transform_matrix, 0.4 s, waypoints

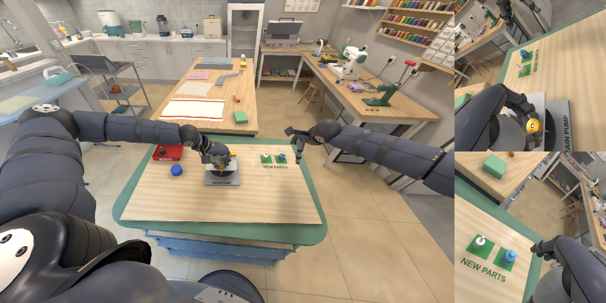R 671 -73 168, 0 0 -100, 97 24 0, 96, tips 15 -12 123, 21 106 124, 4 106 125, -13 107 122, -28 104 102. L 500 212 134, 0 0 -100, -76 65 0, 15, tips 16 -32 124, 24 -63 125, 6 -62 125, -10 -43 56, -22 -42 51. Base. Head 22 46. Camera 126 30 646, 65 26 -72, 38 -93 0
right matrix: -0.244 0.970 0.001 0.671 0.970 0.244 -0.005 -0.073 -0.005 0.000 -1.000 0.168; gripper: 0.096; thumb: 0.015 -0.012 0.123; index: 0.021 0.106 0.124; middle: 0.004 0.106 0.125; ring: -0.013 0.107 0.122; little: -0.028 0.104 0.102
left matrix: -0.648 -0.761 -0.002 0.500 -0.761 0.648 -0.001 0.212 0.002 0.001 -1.000 0.134; gripper: 0.015; thumb: 0.016 -0.032 0.124; index: 0.024 -0.063 0.125; middle: 0.006 -0.062 0.125; ring: -0.010 -0.043 0.056; little: -0.022 -0.042 0.051
base: 0.000 0.000 0.000
head: 0.385 0.799

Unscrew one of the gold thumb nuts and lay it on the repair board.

right matrix: -0.244 0.970 0.002 0.671 0.970 0.244 -0.005 -0.072 -0.005 0.000 -1.000 0.168
left matrix: -0.731 -0.682 -0.002 0.500 -0.682 0.731 -0.001 0.211 0.002 0.001 -1.000 0.135; gripper: 0.017; thumb: 0.016 -0.030 0.124; index: 0.024 -0.064 0.125; middle: 0.006 -0.063 0.125; ring: -0.011 -0.043 0.056; little: -0.021 -0.041 0.052
